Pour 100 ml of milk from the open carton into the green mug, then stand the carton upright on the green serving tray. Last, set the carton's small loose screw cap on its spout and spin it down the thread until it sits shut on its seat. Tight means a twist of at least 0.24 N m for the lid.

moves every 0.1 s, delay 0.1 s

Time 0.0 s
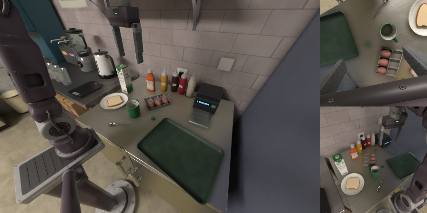C542 R472536367500600500426500567110e429485325

hold
R499503500
R497507500499502501500
R495513501497504503500
R492520503496505505500
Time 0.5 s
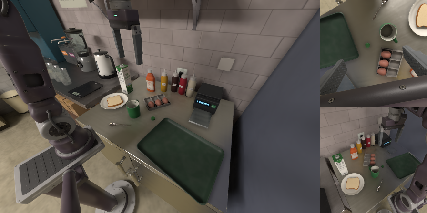C542 R471538367498600498427500569110e429485326

R489526507494507506500
R487530510493510508500
R486531512492512510500
R487528514492512511500
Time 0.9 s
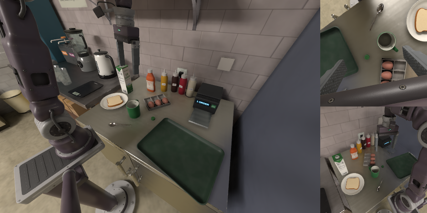C542 R467549370488599490436500577110e432487330

R487525517492512511500
R488523519493513512500
R489520520494513512500
R490519520494513512500
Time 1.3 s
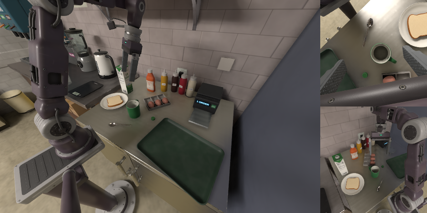C542 R461560379467593483453500588110e441494344

R490517521495512513500
R490516522495513513500
R490515522496513513500
R490514523497512513500
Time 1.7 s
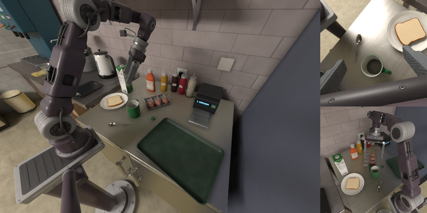C542 R457567387450585483468501595110e448501352

R491513524498513514500
R491512524498513514500
R491512525498513514500
R492511525499513514500
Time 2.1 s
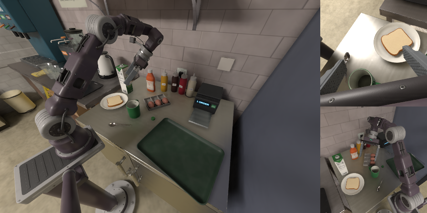C542 R452573398429570491488500599110e458513360

R493511526500513514500
R493510526501513513500
R493510527501513514500
R494509527502513514500
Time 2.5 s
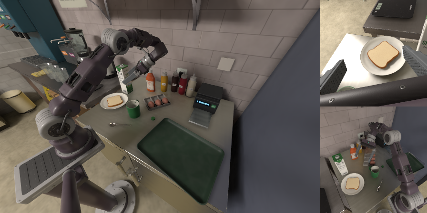C542 R449577409416554505507500600110e465522363

R494509527502513513500
R494508527503513513500
R495508527504513513500
R496508527504513513500
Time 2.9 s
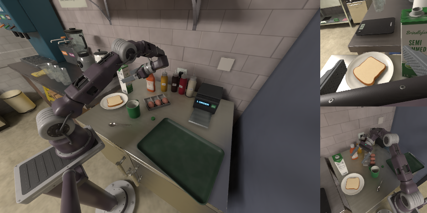C542 R446581420410537523524500597110e470529364

R496508528505514513500
R496508528505514513500
R496507527506513513500
R497507526506512512500
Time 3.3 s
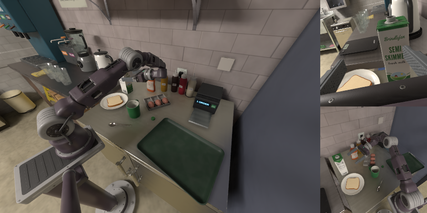C542 R445584432411517542542500591110e474537365

R497506524506511510500
R498505520505510508500
R499504514504508506500
R499502509502505504500
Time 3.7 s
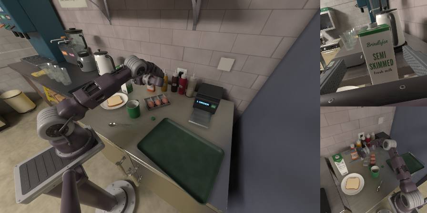C542 R444586441416502555555500584110e477544365

R499501505501502502500
hold
hold
R499500500500500500480
R496500502
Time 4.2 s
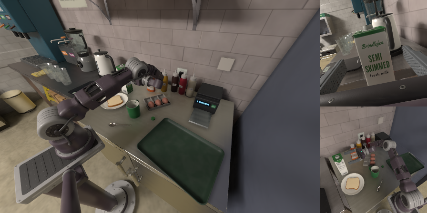C542 R443586442417500556556500583110e477545365

R491500506
R482499512
R475499517
R467499522
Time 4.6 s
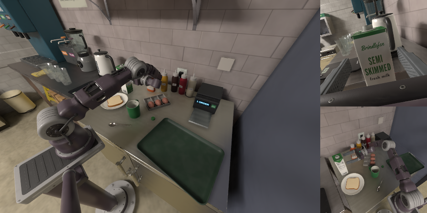C542 R438586445417500556556500583090e474544368

R464500525
R465500524
R470500521
R477500516
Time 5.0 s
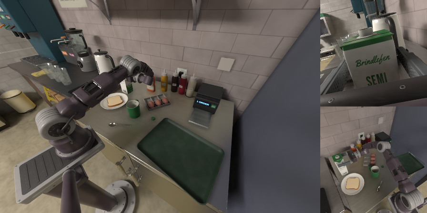C542 R425586454417500556556500583090e468545374

R484500512
R490500507
R495500503
R498500501
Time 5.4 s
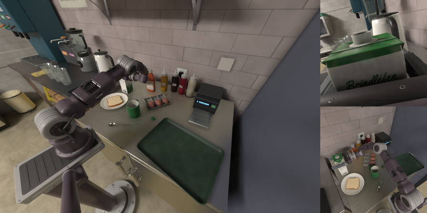C542 R417586459417500556556500583090e464546377

hold
hold
R500500500500500500460
R500500500500500500460
R500500500500500500460
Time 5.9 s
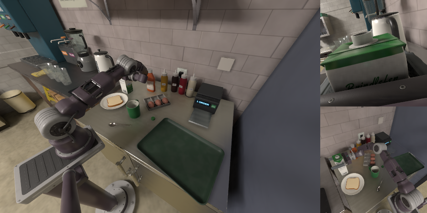C542 R417586460417500556556500583089e464546377

R500500500500500500460
R500500500500500500490
R500501500500500500490
R500501500500500500490
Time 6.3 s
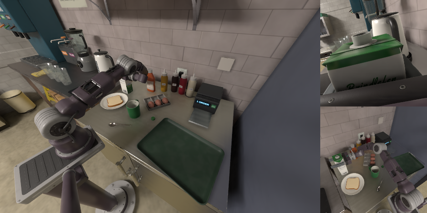C542 R417586460417500556556500583065e464546377

R500501500500500500490
hold
hold
R499501501
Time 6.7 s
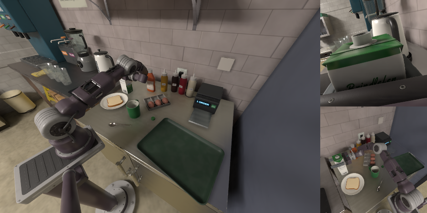C542 R417586460417500556556500583065e464546377

hold
R499500501
R499500501
hold
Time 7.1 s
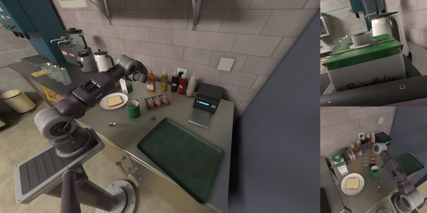C542 R417586460417500556556500583065e464546377

hold
R499500501500500500511
hold
hold
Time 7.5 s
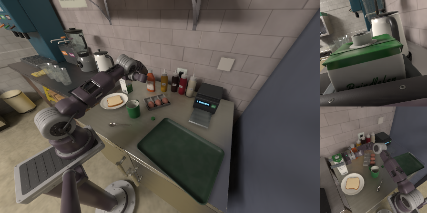C542 R417586460417501556556500583065e463545378

hold
hold
hold
hold
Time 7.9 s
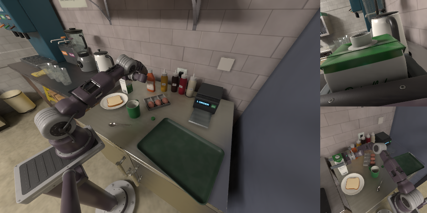C542 R416586460417500556556500583076e463545378

hold
R499500500
R498500499500499500500
R497500499500497500500
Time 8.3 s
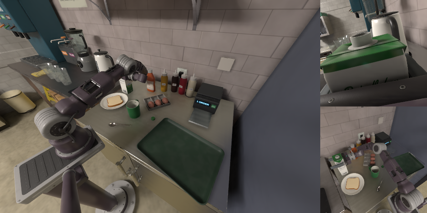C542 R416586460417500556556500583076e463545378

R497500500500496500500
R497500500500497500500
hold
hold
